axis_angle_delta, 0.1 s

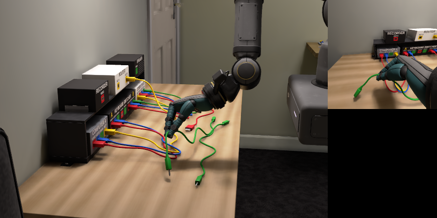R 437 76 839, 34 63 -70, 88 -47 0, 0, tips 12 38 105, 14 45 106, 5 38 53. Base. Camera 283 1009 1165, 17 -95 -28, -98 -17 -1

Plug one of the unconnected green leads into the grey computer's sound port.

position: -0.8 0.9 -2.6; rotation: -0.01 -0.01 1.00 2.0; thumb: 0.2 1.7 -0.7; index: 0.3 -1.6 -0.7; middle: 0.0 0.0 0.0
